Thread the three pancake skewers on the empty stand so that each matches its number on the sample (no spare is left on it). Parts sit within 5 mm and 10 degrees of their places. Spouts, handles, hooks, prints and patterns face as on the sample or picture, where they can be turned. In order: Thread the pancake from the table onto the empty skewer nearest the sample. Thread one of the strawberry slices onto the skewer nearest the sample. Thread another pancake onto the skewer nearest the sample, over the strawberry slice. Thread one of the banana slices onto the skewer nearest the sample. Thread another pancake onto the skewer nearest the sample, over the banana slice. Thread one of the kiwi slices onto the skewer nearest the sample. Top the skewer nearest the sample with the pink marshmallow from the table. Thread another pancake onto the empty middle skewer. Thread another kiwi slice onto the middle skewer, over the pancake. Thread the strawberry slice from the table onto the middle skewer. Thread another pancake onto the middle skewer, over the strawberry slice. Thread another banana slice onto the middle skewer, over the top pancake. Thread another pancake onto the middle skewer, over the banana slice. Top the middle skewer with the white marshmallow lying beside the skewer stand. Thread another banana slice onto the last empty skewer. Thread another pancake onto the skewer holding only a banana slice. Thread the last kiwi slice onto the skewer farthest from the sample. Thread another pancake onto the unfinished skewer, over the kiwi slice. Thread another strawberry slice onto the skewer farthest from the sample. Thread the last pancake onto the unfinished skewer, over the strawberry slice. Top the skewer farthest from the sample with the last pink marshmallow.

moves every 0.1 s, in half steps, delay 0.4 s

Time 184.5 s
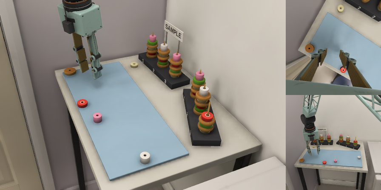C536 R454645496507600506576499435059e426470417

R451504540504494503500
R473504522504498503500
R488502508
hold
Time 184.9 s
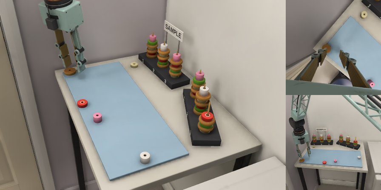C536 R436647509507599509584498446059e414475423

hold
hold
hold
R501516502
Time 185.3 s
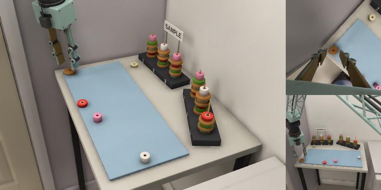C536 R431647514507599510585499448059e410478426

R502530504
R503538505
R502532504500500500487
R501520502
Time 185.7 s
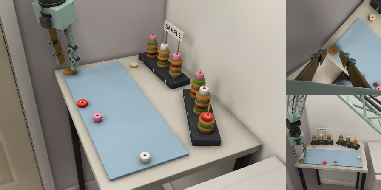C536 R431648514506599510585500448059e410477426

R501510502
hold
hold
hold
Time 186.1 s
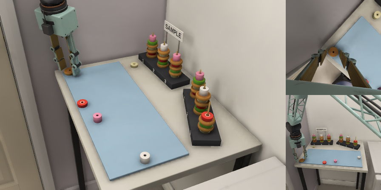C536 R431655514506599510585500448059e411482429

hold
hold
hold
R500500500500500500503
hold
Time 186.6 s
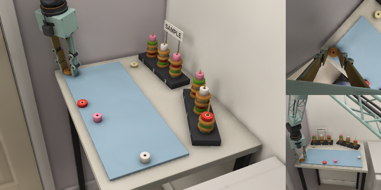C536 R432655515506599510585500448046e411483429

hold
hold
R500500500500500500496
hold
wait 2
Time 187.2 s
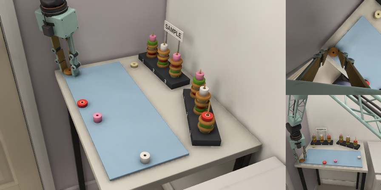C536 R432655515506599510585500448049e411483429

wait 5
R500478496
R506458490
R529448472
R554456457500502500500
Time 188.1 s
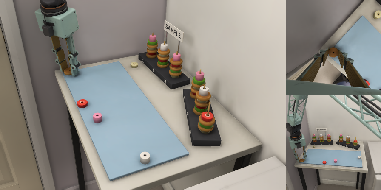C536 R432655515506599510585500448045e411483429

R574466447500506500500
R584472440498510501500
R587480438498514501500
R589482437498514501500
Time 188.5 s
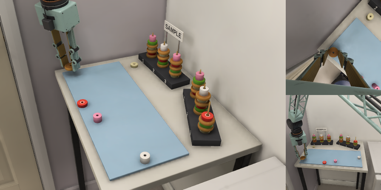C536 R435647511507599511585500448045e412477425

R587480438497514499500
R586482439497516499500
R586480439497516499500
R587478438497514499500
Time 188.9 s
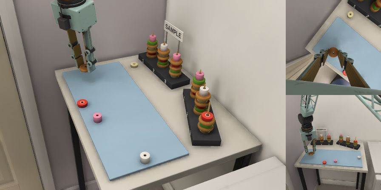C536 R453642498507599511581501441045e422469417

R588480440496514497500
R587480441496514497500
R587480438497514499500
R587480438499516498500
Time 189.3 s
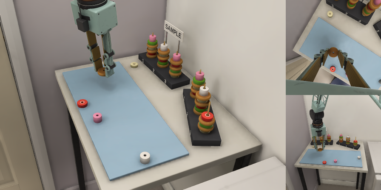C536 R471637485507599510574502433045e434463408

R587482438499516498500
R586478439496514497500
R588480440496514497500
R587480441497514499500
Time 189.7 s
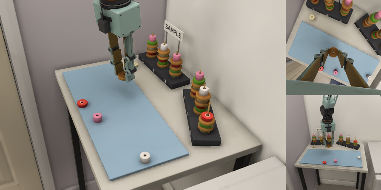C536 R490633472508599509567501426045e444459399

R586480439499514498500
R587480438499516498500
R587480438499516498500
R588480440497514499500
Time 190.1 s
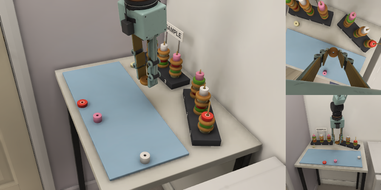C536 R508629459509599508558501419045e454456390

R587482438496512497500
R587484441498512496500
R580492442498510496500
R570496449
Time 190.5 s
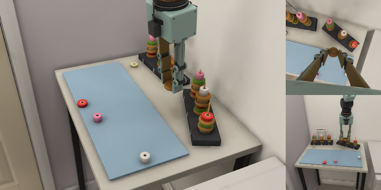C536 R527624446509599507549502413045e463455381

R552500465499502498500
R531502478
R513502491
R504502498
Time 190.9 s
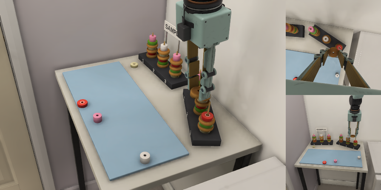C536 R544622433510599506542501409045e472455373

hold
hold
hold
R498510501
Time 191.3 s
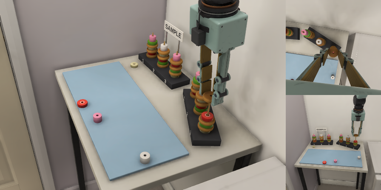C536 R550622429510599506542501409045e477456369

R498520501
R500524500
R500518500500500500509
R500510500
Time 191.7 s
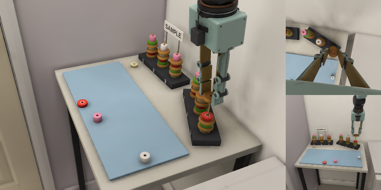C536 R550622429511599506542500409045e477456369

hold
hold
R500496500
R501478502496500506500
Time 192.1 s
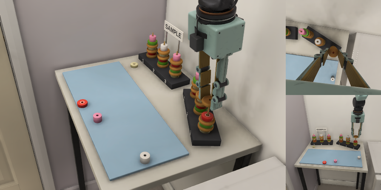C536 R550626429511599505542500409045e478458371

R503460501495500512473
R505464502492500515500
R504482500494500514500
R504496503496500509500
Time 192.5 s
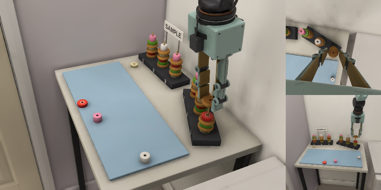C536 R550626429510599505542500409054e478458371

hold
hold
hold
hold
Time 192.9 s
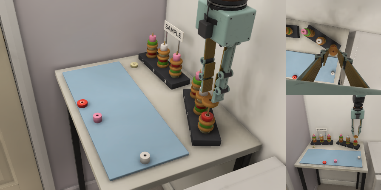C536 R551620430501600500542500409034e480460371

hold
R499518498
R500536500
R500556500
R500562500
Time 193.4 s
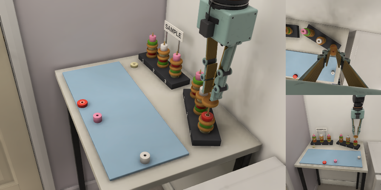C536 R551620430501600500542500409027e480461371

R500556500500500500500
R500540500
R500516500
R500506500
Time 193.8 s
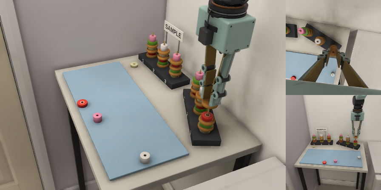C536 R551626430500600500542500409027e482464373

hold
hold
R483490493
R463482485
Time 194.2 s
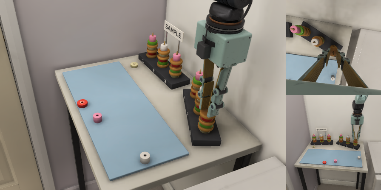C536 R551635430500600500542500409027e485469375

R439484486500502500500
R421496495500506500500
R408510508499510503500
R400516519499514503511
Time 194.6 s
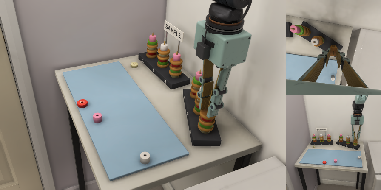C536 R550634429500600500542500409027e484467375

R399524522499516503500
R397524523499516503500
R398522525499516503500
R401522525499516503500
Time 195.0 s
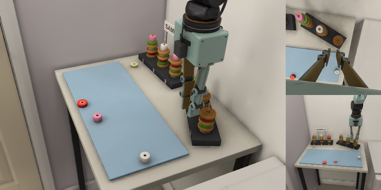C536 R534633428501600501538500408027e476460375

R400522524499516503500
R399522522499516503500
R398522525501516502500
R400524524502516504500
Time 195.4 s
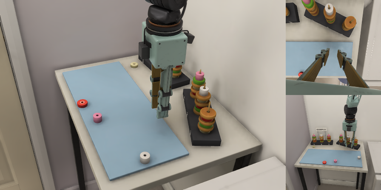C536 R513638433501600500527500404038e466457382

R401522521500514504500
R407520520500512504500
R422518519501510502500
R444512513
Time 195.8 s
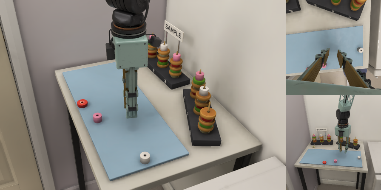C536 R491643438502600500515500401038e455456390

R468508507
R488502504500500504500
R498500501
hold
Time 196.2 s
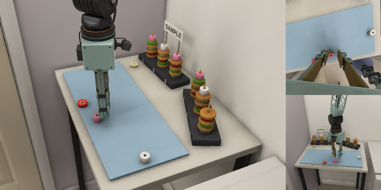C536 R472647442502600500505500400038e445457397

hold
R502514499
R500530500
R500538500
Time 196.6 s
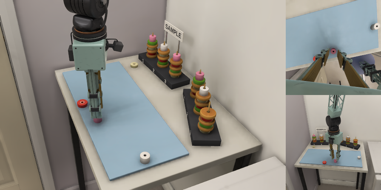C536 R468648443501600500504500400038e442457398

R500532500500500500488
R500518500
R500508500
hold
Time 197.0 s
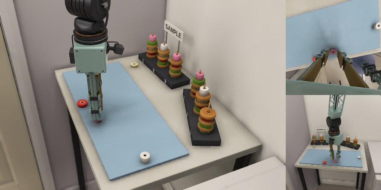C536 R468650443500600500505500400038e444459400

hold
hold
hold
hold
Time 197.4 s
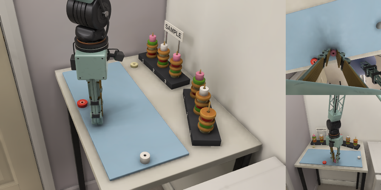C536 R468655443500600500505500400027e445463402

R503480501
R509458500
R533444495
R562446489
R587452485
R597458483
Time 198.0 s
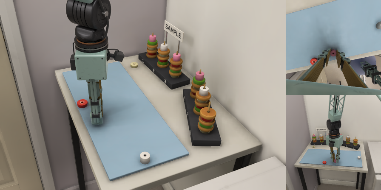C536 R468654443500600500505500400027e445462401

R599466484
R599468484
R599466484
R600466485
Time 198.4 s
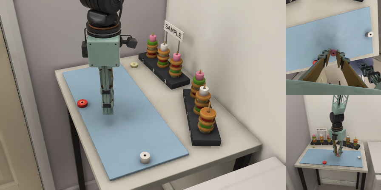C536 R479643441500600500505500400027e449455393

R598466486
R599466484
R599466484
R599466484
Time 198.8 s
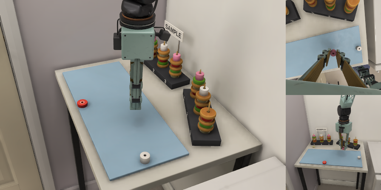C536 R500635438499600500505500400027e459454384

R599470484
R599474484
R594484486
R581492488
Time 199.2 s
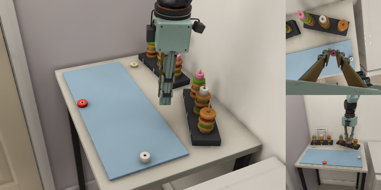C536 R521628434499600500505500400027e468455378

R560500490
R538502494
R517502498
hold
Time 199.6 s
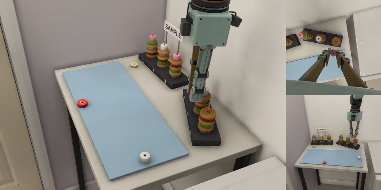C536 R542622431498600500505500400027e477459373

R498500501
hold
hold
hold
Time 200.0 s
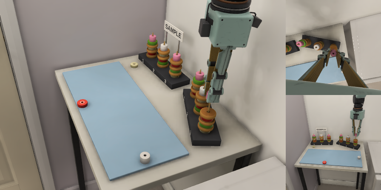C536 R551622430499600500505500400027e482462372

R500510500
R500520500
R500524500
R499520498500500500508
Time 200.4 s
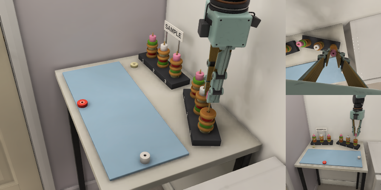C536 R551622430500600500505500400027e481462372

R499512498
R500506500
hold
R500494500
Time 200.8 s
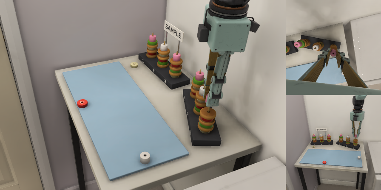C536 R551626430500600500505500400027e482464373

R500470500
R500444500500500500479
R498448501
R500474500500500500500
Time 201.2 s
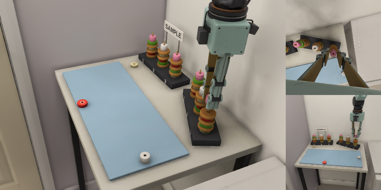C536 R551627430500600500505500400035e483464373

hold
R500500500
hold
hold
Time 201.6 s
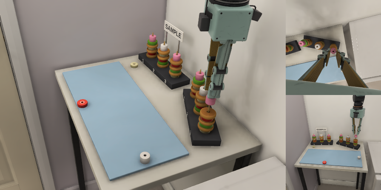C536 R551618430500600500505500400027e480460371

hold
hold
R500514500
R500530500
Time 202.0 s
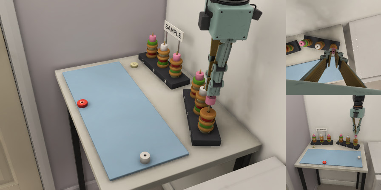C536 R551617430500600500505500400014e480459370

R500548500
R500550500
R500542500
R500532500
R500518500
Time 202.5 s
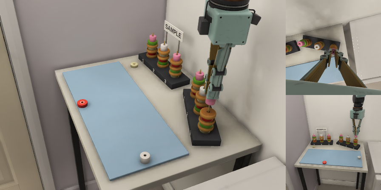C536 R551622430500600500505500400014e481461371

hold
hold
hold
R502480499500500500540
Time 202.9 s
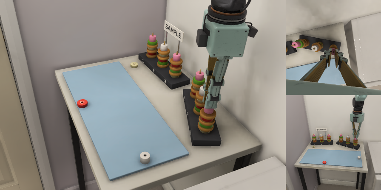C536 R551629430500600500505500400014e483465373

R500458500500500500540
R487440500500500500540
R470438499500500500540
R446442500500500500540
R424444500500500500540
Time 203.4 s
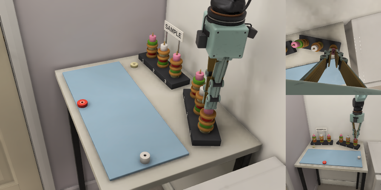C536 R551629430500600500505500400014e483465373

R409448501
R407450502
R417454499
R428462500
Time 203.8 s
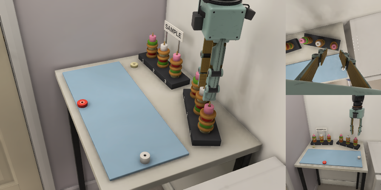C536 R545616429501600501505501400064e476456370

R449472501
R467484501
R487494500
hold
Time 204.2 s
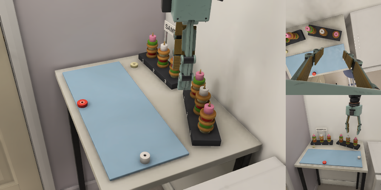C536 R526605430502600501505501400089e461443366

hold
hold
hold
hold
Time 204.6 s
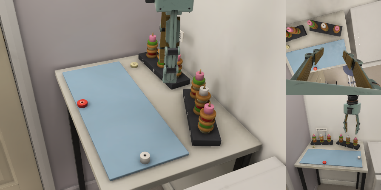C536 R518601430501600501505501400090e456439365

hold
hold
hold
hold
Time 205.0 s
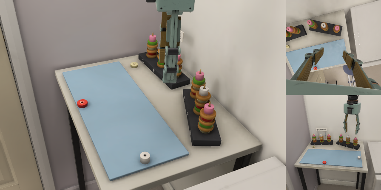C536 R518601430500600500505500400089e456439365

hold
hold
hold
hold
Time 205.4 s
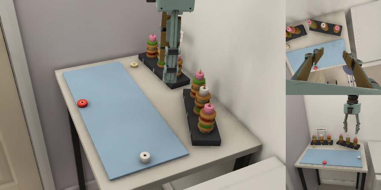C536 R518601430500600500505500400089e456439365

hold
hold
hold
hold
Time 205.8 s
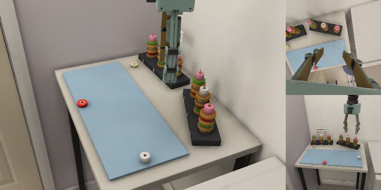C536 R518601430500600500505500400089e456439365

done
